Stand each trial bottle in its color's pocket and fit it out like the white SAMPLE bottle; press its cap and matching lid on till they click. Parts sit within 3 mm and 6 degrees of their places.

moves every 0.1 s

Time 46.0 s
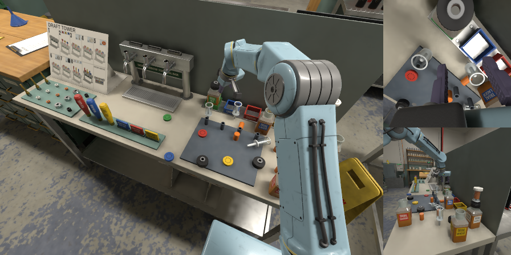C550 R535629406490596525583495556047e550554317

R521504469497484494500
R522504469497483493500
R522504469497484493500
R522505470498484493500
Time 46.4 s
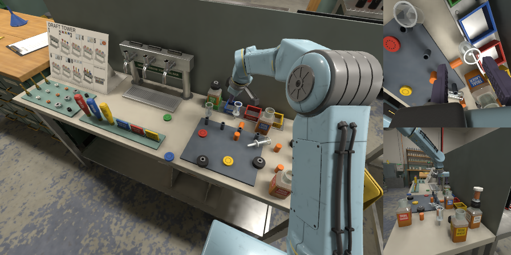C550 R545630392494598519566490575047e556546310

R523506470498484494500
R523506471498484493500
R522507472499484493500
R522508471500485493500
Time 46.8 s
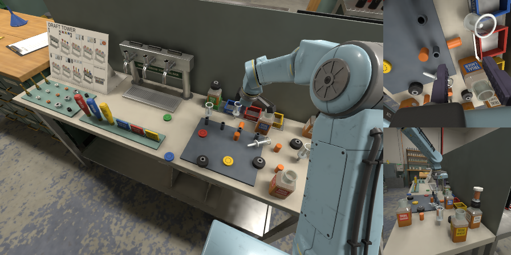C550 R554633379500599517544485588047e561540303

R524508471500485493500
R523509472500484493500
R523509473501485493500
R523510474501485494500
